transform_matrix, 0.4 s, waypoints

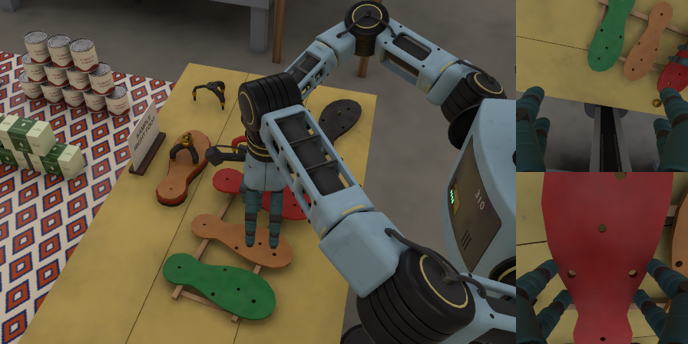R 490 -224 55, 0 0 -100, 30 96 0, 85, tips 19 -50 131, 19 51 132, -19 41 132, -19 -40 132. L 468 47 321, 0 0 -100, 0 -100 0, 112, tips 19 66 131, 19 -66 131, -19 -66 131, -19 66 131. Base. Camera 457 561 957, 3 -68 -73, -100 -7 2
right matrix: -0.955 0.295 0.003 0.490 0.295 0.955 0.002 -0.224 -0.002 0.003 -1.000 0.055; gripper: 0.085; thumb: 0.019 -0.050 0.131; index: 0.019 0.051 0.132; middle: -0.019 0.041 0.132; ring: -0.019 -0.040 0.132
left matrix: 1.000 0.000 -0.002 0.468 0.000 -1.000 0.001 0.047 -0.002 -0.001 -1.000 0.321; gripper: 0.112; thumb: 0.019 0.066 0.131; index: 0.019 -0.066 0.131; middle: -0.019 -0.066 0.131; ring: -0.019 0.066 0.131
base: 0.000 0.000 0.000

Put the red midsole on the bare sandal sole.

right matrix: -0.955 0.296 0.000 0.470 0.296 0.955 0.001 -0.247 0.001 0.001 -1.000 0.104; gripper: 0.070; thumb: 0.019 -0.029 0.131; index: 0.019 0.018 0.130; middle: -0.019 0.012 0.127; ring: -0.019 -0.011 0.127
